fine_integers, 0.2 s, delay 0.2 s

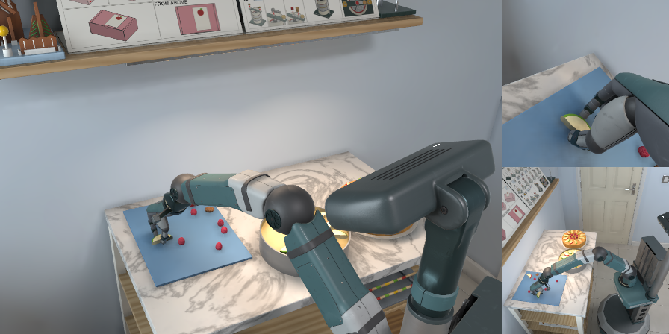R 756 -12 23, 2 4 -100, 99 -10 1, 11, tips 15 27 124, 15 63 125, 6 44 71. Base. Camera -200 635 894, 59 -63 -50, -72 -69 1
75649,-1245,2273,-23142,-20923,-631,1141,1513,2723,12413,1521,6319,12495,629,4409,7069,0,0,0

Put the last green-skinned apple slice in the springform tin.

75458,-1545,3787,-23011,-21159,-350,0,1520,3170,12330,1524,5988,12403,624,4400,6941,16,-1,-4
